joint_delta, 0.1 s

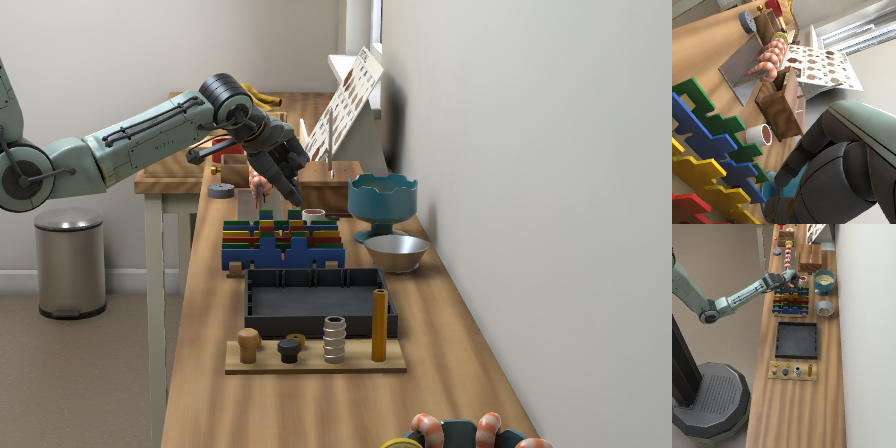R joints -30 11 100 27 -62 -71, 566 379 114, 52 14 -84, -1 99 16, 4, tips 20 40 148, 21 72 151, 8 53 90, -14 48 80. Torso joints 774. Camera 660 -1510 591, -1 96 -27, 100 2 2

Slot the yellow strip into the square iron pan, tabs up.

R496494463509540481500t500501501i500500500m500500500r500500500
